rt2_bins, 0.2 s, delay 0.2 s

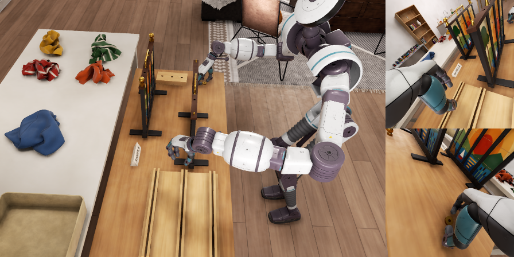R 521 -518 3, -1 0 -100, 86 51 -1, 21, tips 24 29 134, 25 88 135, 8 54 93. L 759 383 254, 5 -6 -100, -68 73 -8, 40, tips 21 -28 153, 30 -88 155, 6 -89 155. Base. Camera 884 1495 1453, -11 -73 -67, -99 11 4

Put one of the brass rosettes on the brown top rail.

0 128 128 129 128 128 128 209 128 128 128 128 128 128 128 128 128 128 128 128 128 128 128 171 128 128 128 128 128 128 128 128 128 128 128 128
